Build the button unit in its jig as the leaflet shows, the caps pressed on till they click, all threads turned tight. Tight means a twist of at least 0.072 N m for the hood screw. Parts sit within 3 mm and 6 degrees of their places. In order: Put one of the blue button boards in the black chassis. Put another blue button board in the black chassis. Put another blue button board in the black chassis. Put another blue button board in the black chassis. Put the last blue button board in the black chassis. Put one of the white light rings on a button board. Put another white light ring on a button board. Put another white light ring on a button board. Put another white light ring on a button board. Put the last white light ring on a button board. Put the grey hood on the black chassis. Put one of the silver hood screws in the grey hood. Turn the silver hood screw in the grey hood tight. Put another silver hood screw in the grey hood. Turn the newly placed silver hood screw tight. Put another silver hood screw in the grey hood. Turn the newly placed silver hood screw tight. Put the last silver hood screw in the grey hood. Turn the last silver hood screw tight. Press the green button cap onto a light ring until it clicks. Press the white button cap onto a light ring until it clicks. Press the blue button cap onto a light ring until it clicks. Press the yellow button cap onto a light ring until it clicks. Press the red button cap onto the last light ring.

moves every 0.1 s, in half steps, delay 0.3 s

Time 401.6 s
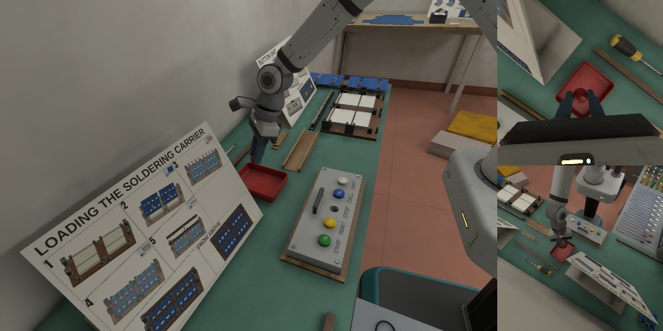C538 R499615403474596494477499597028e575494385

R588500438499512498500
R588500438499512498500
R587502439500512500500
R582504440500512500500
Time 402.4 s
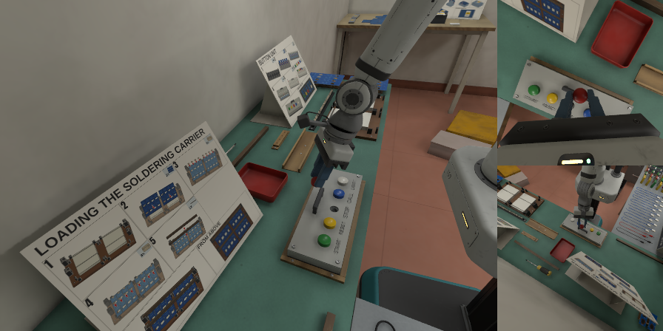C538 R537616376474596499497500600028e595477370

R515522490500502500500
R508512497
R503504500
hold
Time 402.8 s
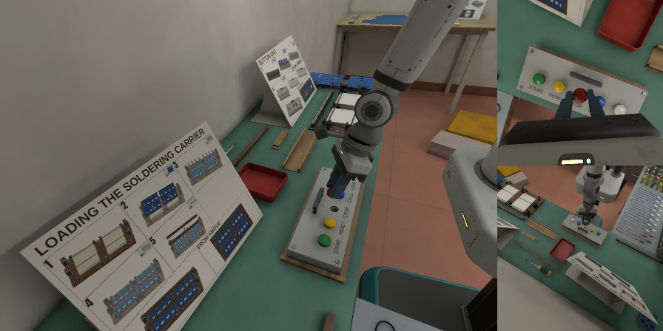C538 R545620371475597500501500600028e596477367

hold
hold
hold
hold
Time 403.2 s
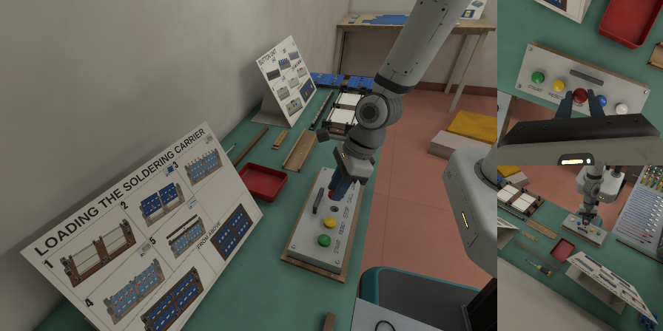C538 R545621371475597501501500600028e594477366

hold
Re507502500
hold
Re516506498
Re519508496
Re520510498
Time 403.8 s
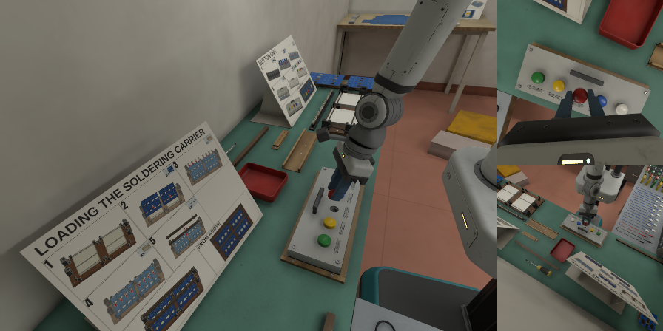C538 R545621371474597500501500600028e595478366

Re520508498
Re522510497
R500498500e524510496
Re525512497
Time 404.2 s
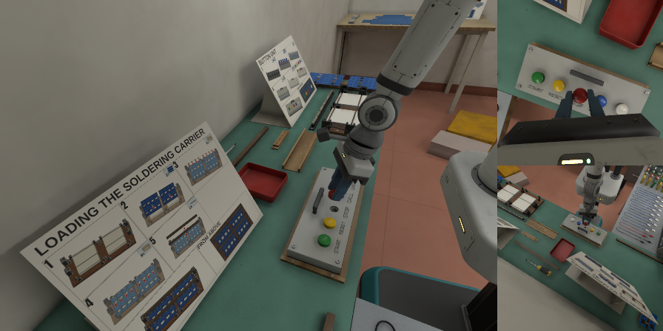C538 R545621371474597500501500600028e598479366

Re525514497
Re527514496
Re525514497
Re525516497
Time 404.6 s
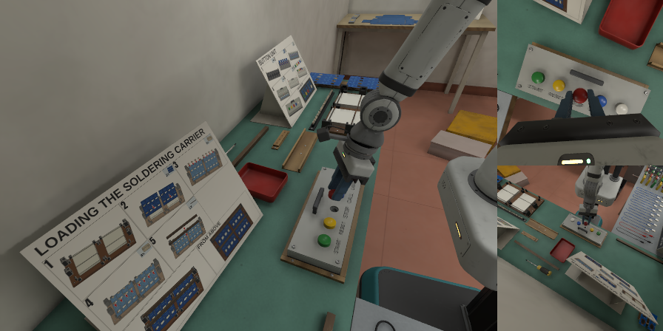C538 R545621371474597500501500600028e603482365

Re525516497
Re522516497
Re520514498
R500500500e519514496
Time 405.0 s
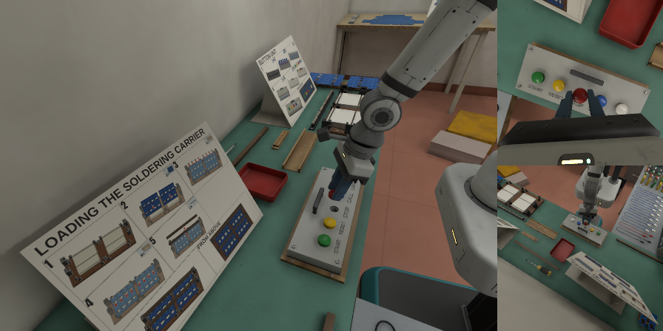C538 R545621371474597500501500600028e609485365

Re518514497
hold
Re512510499
hold
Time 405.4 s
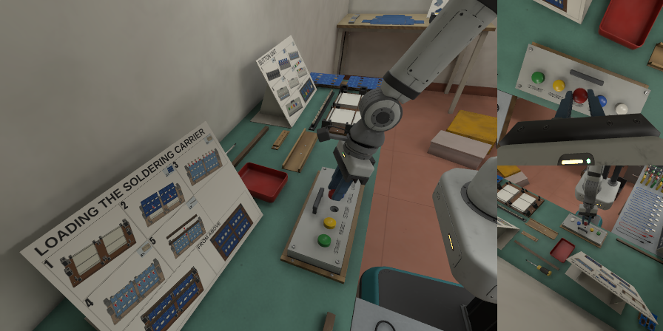C538 R545621371474597500501500600028e614488364

Re509508499
R500500500
hold
hold
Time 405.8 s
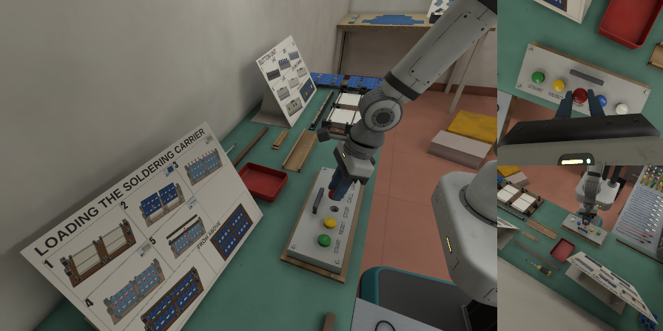C538 R545621371474597500501500600028e616490364

R502510499502500499500
R503520498
R503528498
R504528499
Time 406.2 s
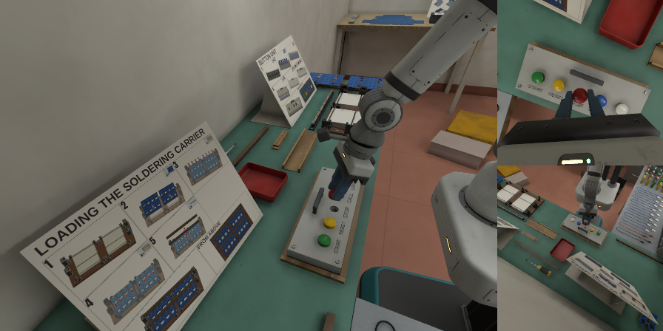C538 R545621371474597500501500600028e617490364

R502520499
R502512499
R500506500
hold
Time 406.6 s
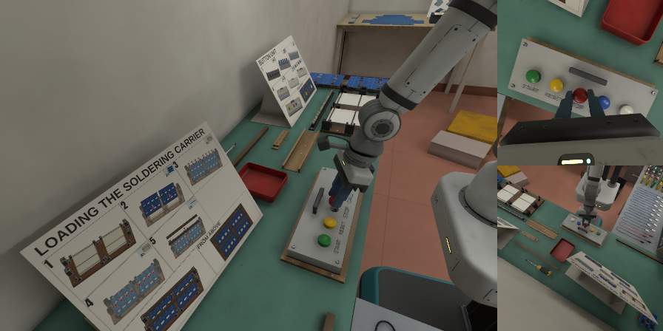C538 R546627371475597501501499600028e612492364

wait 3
R500502500
R502506499
R502508499
R500510500
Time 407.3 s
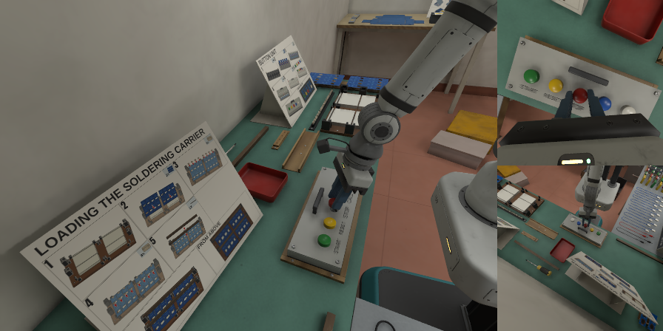C538 R546628370475597501501499600028e611492364

R500510500
R500508500
R500508500
R501510502
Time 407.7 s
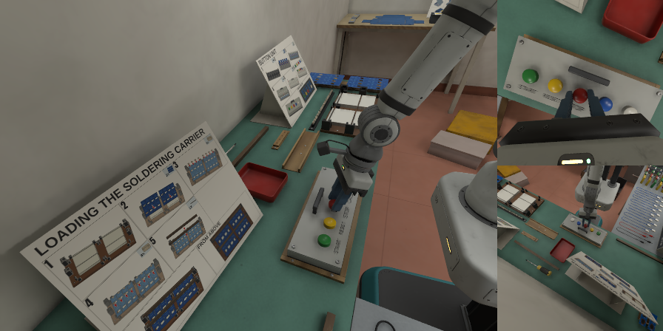C538 R546630370475597501501499600028e609493364

R500510500
R498510501
R498510501
R497514500
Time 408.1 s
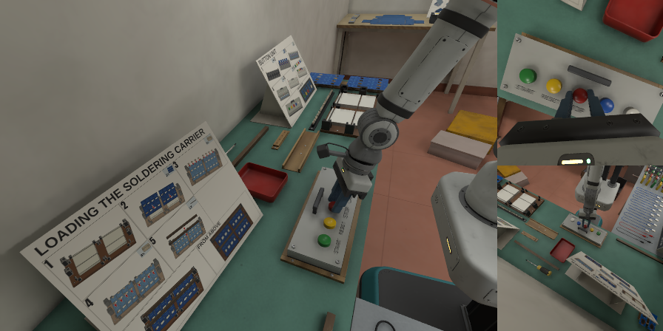C538 R546631370475597501501499600028e607494365

R497516500
hold
R497512500
R497508500
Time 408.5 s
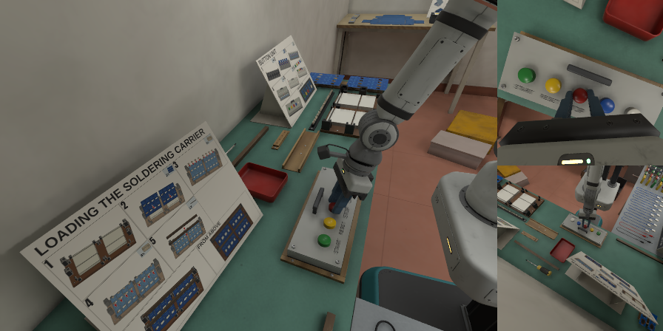C538 R546632370474597501501500600028e606494365

R497506500
hold
hold
R500500500
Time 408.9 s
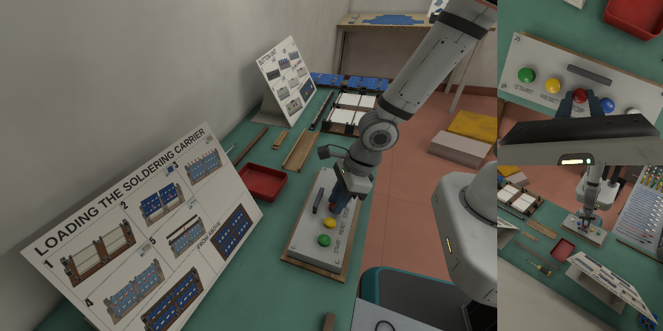C538 R546632370474597501501499600028e606494365

hold
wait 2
R500500500500500500516
hold
hold
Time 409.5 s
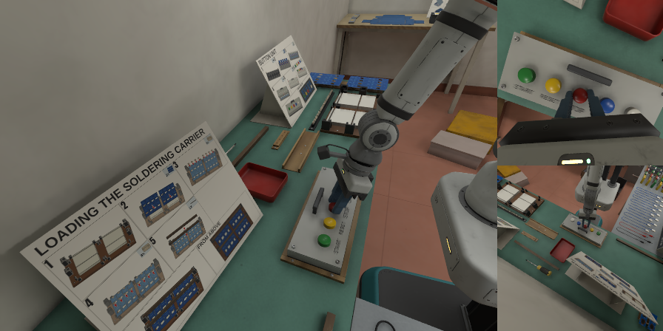C538 R546632370475597501501499600028e607494365

hold
R498496501
R498486501
R500468500
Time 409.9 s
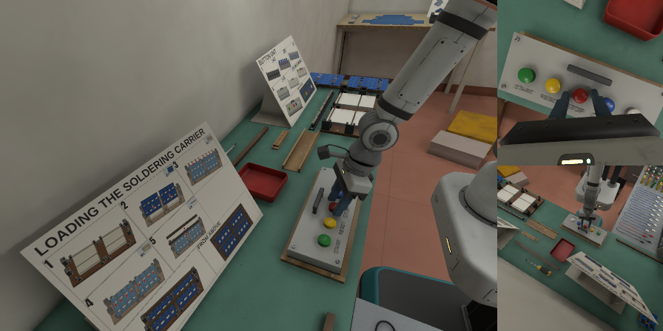C538 R546632370474597501501499600044e607494365

R500444500
R500428500
R500422500
R500428500
